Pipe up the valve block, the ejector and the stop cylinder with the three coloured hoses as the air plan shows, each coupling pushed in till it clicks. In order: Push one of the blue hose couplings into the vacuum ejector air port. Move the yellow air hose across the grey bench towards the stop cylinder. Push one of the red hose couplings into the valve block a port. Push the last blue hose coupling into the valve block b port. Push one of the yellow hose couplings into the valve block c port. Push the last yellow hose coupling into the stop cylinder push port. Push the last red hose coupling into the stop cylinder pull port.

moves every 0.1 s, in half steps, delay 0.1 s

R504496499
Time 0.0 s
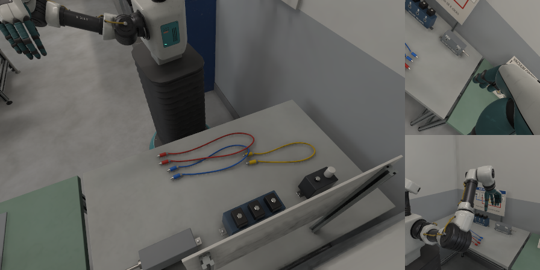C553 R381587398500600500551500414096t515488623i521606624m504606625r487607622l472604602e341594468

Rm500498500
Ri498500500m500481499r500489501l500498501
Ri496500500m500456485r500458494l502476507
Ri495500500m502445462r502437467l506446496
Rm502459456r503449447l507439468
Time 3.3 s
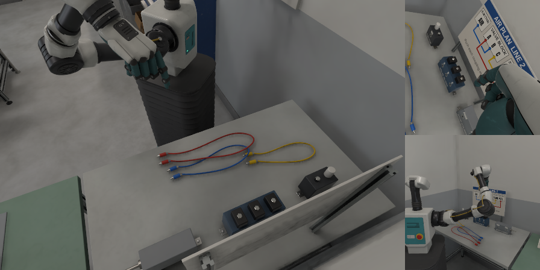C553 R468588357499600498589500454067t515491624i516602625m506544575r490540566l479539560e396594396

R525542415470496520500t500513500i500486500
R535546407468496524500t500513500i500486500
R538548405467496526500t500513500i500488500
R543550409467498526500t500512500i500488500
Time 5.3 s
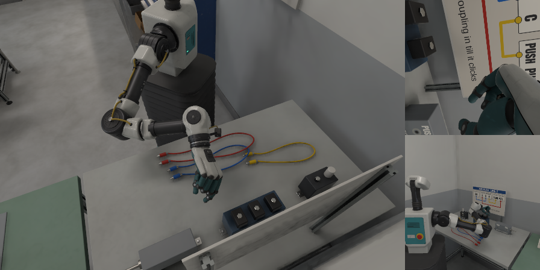C553 R498662315464571440568476431015t515525624i515568625m506543575r490540566l479539559e424654378

R467572584499514506500
R460566582505512509500
R458566583511512507500
R461560586514512505500
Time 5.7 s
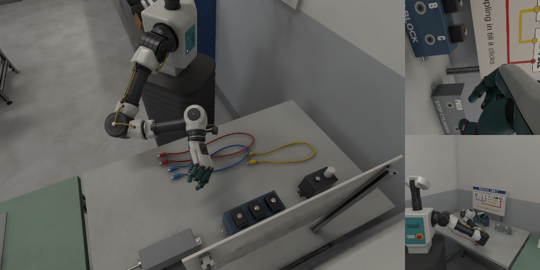C553 R491676329458570442563477426015t515525624i515568625m506543575r490540566l479539559e420667386

R465554588516514501500
R475542582514518499500
R484534573512520499500
R499528567511520501500
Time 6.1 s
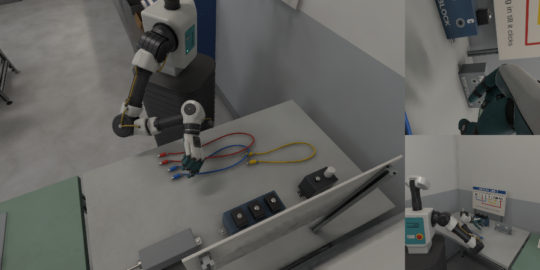C553 R483687347453575453555484418015t515525624i515568625m506543575r490540566l479539559e419681399

R512522561509516505500
R522516554511512507500
R523508546511508507500
R518502529506504505500
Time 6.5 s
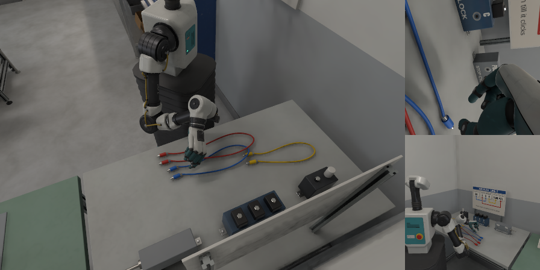C553 R485693361446577466545492411015t515525624i515568625m506543575r490540566l479539559e438701421

R508500514502502503500
hold
hold
hold
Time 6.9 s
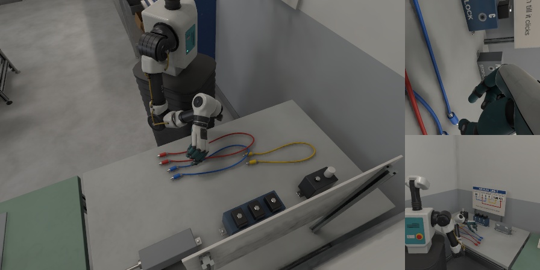C553 R486693363444576468544494410015t515525624i515568625m506543575r490540566l479539559e446704427

hold
hold
R502496503
R504494505
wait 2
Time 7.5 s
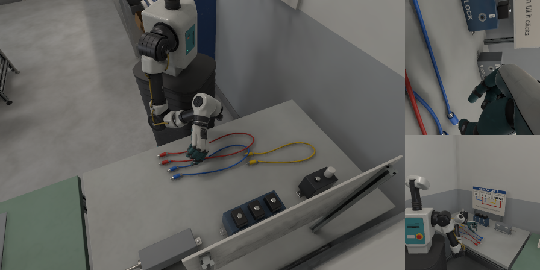C553 R486693363444576468544494410015t515525624i515568625m506543575r490540566l479539559e447704427

hold
R481510489
R466524476
R456532469
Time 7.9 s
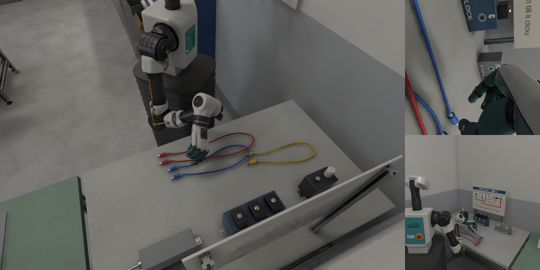C553 R486693363444576468544494410015t515525624i515568625m506543575r490540566l479539559e444703426

R456532469502502499500
R457532470
R462532474
R474532482
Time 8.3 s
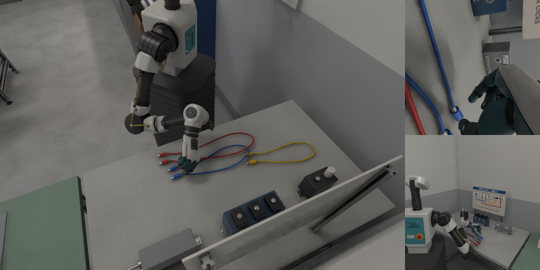C553 R476701356444577469543495410015t515525624i515568625m506543575r490540566l479539559e422692413

R487530493
R496526498
R500518500
R501512502
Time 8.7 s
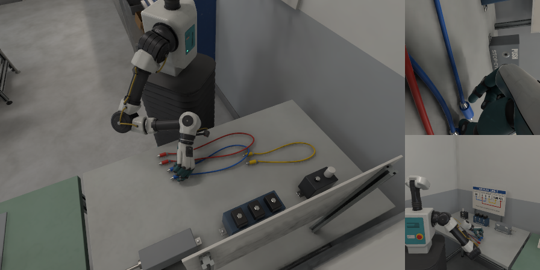C553 R472707353444577469543495410015t514525624i515568625m506543575r490540566l479539559e413686410

hold
Rt504504501i500495500
hold
Rt504505500i501494500
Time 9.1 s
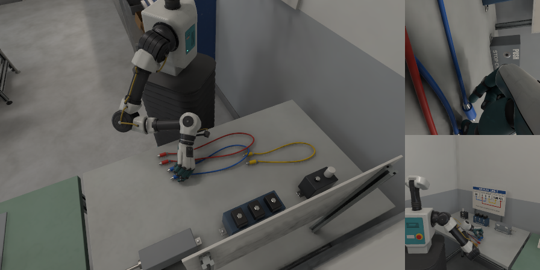C553 R472708353444577469543494410015t511526624i515568625m506543575r490540566l479539559e413687411

Rt504507500i501493500
R498504501t504508500i501492500
R498496501i501491499
R498486501t503506500i501489499
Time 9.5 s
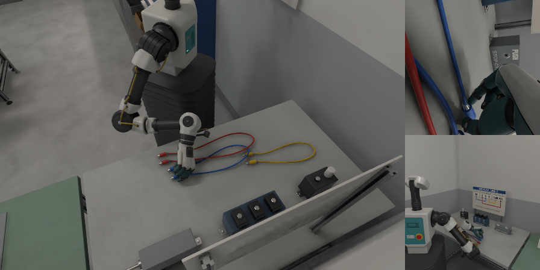C553 R472708353444577468543494410008t512531625i515565627m506543574r490540566l479539559e413686410

R501474502i501492499
R502462503t501508497i501492497m500500499r500500499
R504456505t501513496i502489496m500500497r500500497l501500497
R502464503t501511496i501491496
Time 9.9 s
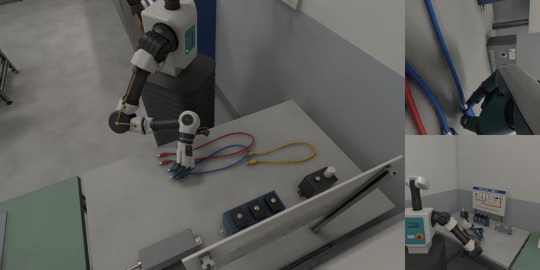C553 R472704353444577469543495410004t514532625i515559627m506543574r490540566l479539559e412682406

Rm500500497r500500497
Rm500500497r500500497l500500498
Rm500500497l500500498
Rm500500497r500500497l500501498
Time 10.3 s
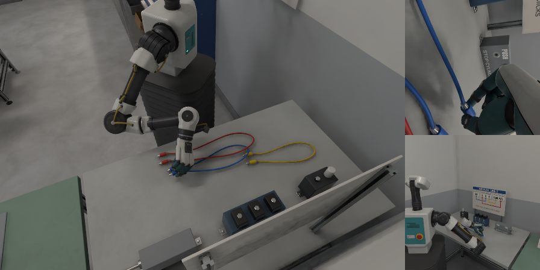C553 R472700353444577469543495410003t514533624i516559626m506544570r490540561l479539555e411677401

hold
Rm500500497r500501497l501501498
R504498502
Rm500500497l500501498
hold
R504498502m500501498r499501499
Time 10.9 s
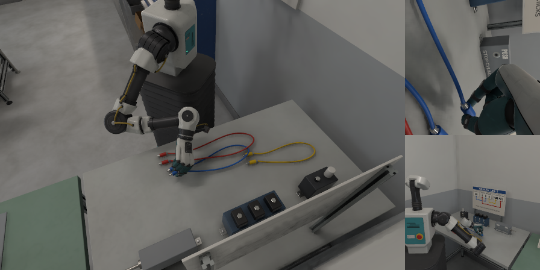C553 R472700353444577469543495410003t514534624i516559626m506544566r490540558l479541553e411678401

hold
hold
R516492505500490500500r500502499
R530484510498480501500
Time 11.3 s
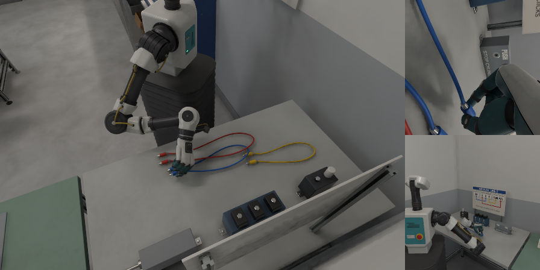C553 R472700353444577469543495410004t514534624i516560626m507545564r490541557l478541552e411678401

R547478514498470501500
R556474517498462501500
R563476517498458501500
R566480517498456501500i502490497
